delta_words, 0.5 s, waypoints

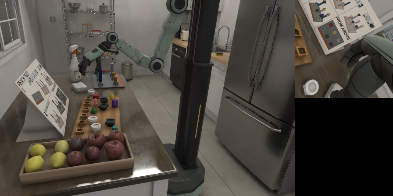R -353 397 1334, -26 96 9, -71 -13 -69, 72, tips 19 11 149, 31 102 150, 8 102 150, -14 49 80. Base. Camera 1462, 2 39 92, 100 -4 0

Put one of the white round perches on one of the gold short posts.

R left 2 down 96 tipnear 8 cw 9 tipright 13 open 1t500500500i500500500m500499500r500500500 B500500500
